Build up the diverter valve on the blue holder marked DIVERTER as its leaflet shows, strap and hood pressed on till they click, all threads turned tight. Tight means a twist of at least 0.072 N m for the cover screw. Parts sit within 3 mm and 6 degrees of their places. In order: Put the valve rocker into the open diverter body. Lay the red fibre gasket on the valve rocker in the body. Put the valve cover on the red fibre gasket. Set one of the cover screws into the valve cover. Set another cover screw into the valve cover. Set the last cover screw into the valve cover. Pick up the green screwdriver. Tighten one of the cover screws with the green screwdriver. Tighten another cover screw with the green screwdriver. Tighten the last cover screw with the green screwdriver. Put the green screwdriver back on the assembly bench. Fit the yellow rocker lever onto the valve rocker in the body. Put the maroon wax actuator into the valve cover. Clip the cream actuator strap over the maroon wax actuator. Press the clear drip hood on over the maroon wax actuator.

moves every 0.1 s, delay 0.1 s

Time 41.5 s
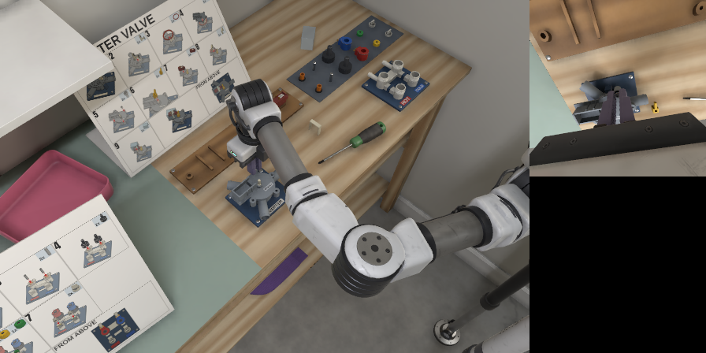C557 R496718395500600501570499572008e540664316

hold
hold
hold
hold
R500500500500500500510
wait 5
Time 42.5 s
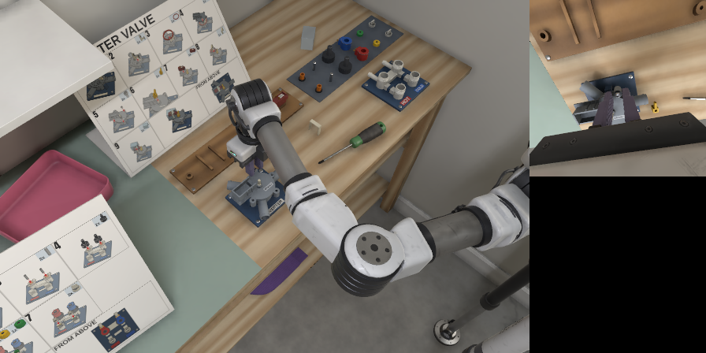C557 R496718395501600501570499572018e540664316

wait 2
R500489502
R501479508500500500505
R503483526
R505495545
R506504558
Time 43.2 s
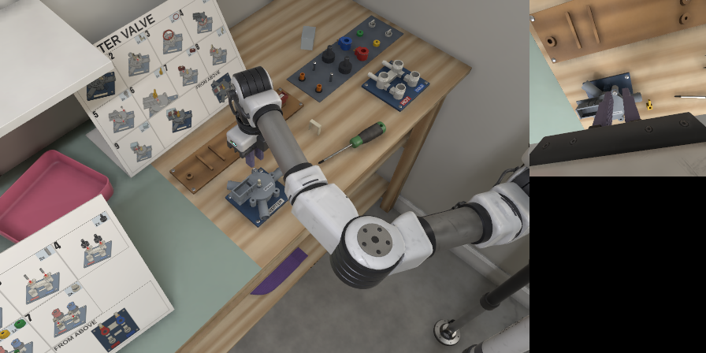C557 R497712402501600501570499572022e538661325

R506508561
R506509561499500501500
R506510561
R506512557
R505514549
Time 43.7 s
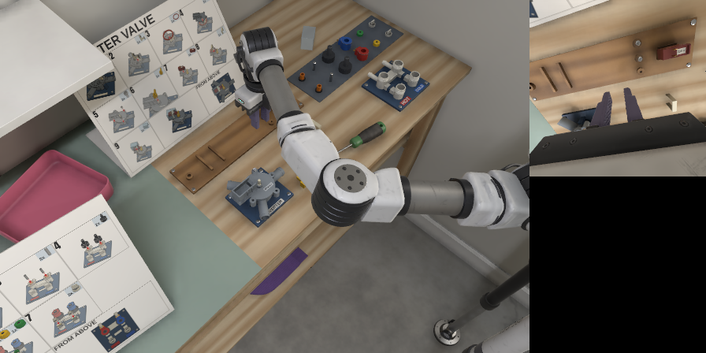C557 R500716434501600499570500571023e534663354

R503516531
R501517513
R500512502
hold
hold
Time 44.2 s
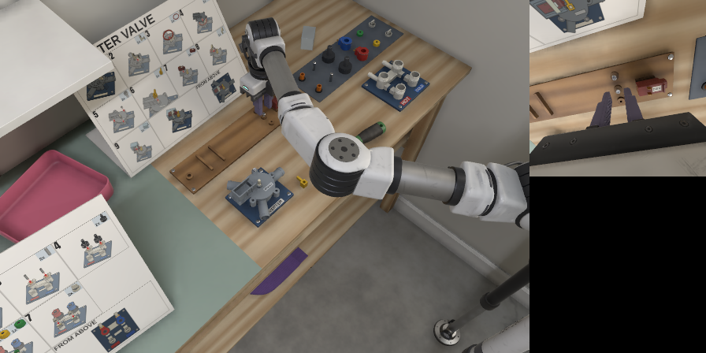C557 R501723445501600499570500572023e534666361

hold
hold
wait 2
R500507500500499500496
R501513499501499500477
R501511499
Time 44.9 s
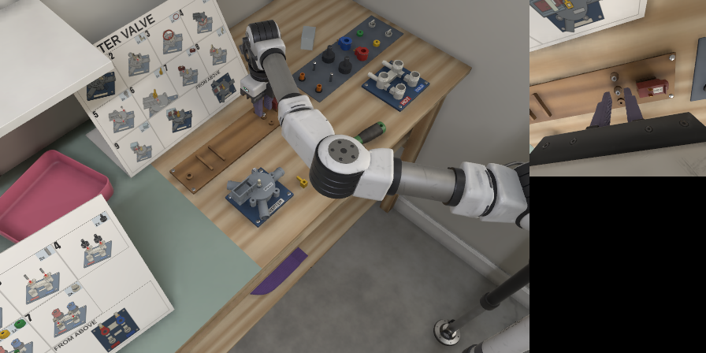C557 R501726445501600500569500572023e534667361

hold
hold
hold
hold
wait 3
R500487500
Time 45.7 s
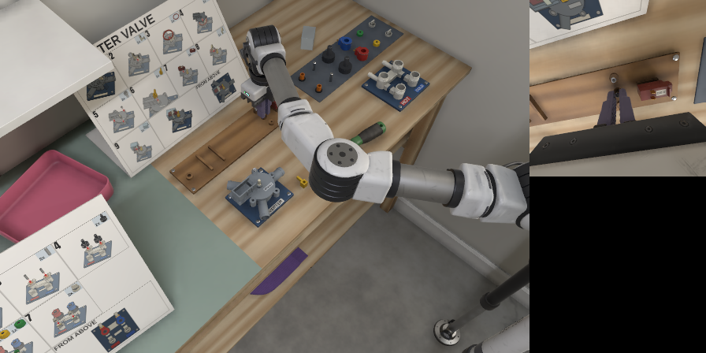C557 R501727444500600500569499572008e534668360

R500474498
R502466482
R504468463
R505478447
R506488439
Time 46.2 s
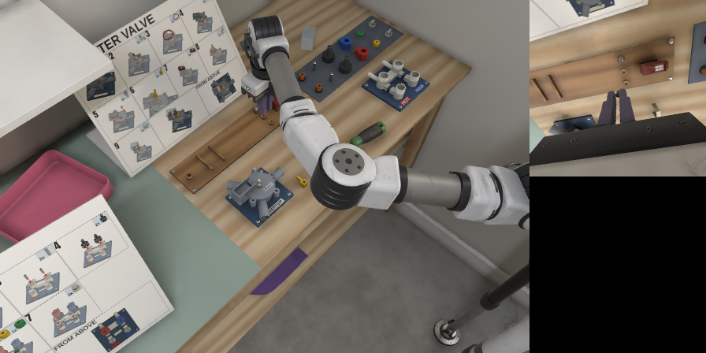C557 R503713431500600501569500572008e534660347

R507494435e508500437
R507495435
R508496435
R508495435
R507497437
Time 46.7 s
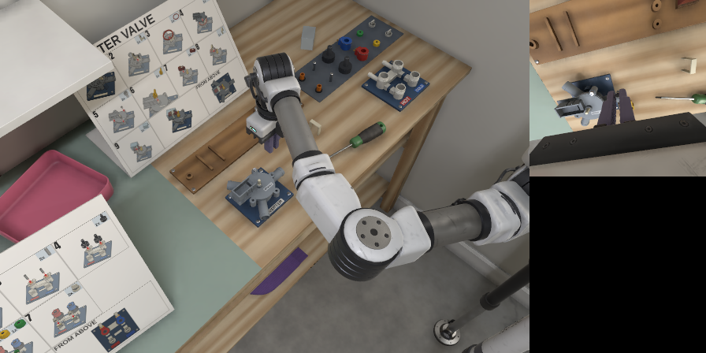C557 R507710398499600501569500572008e542659315

R506501444
R504510464
R502516483
R500512495499501499500
R500505499
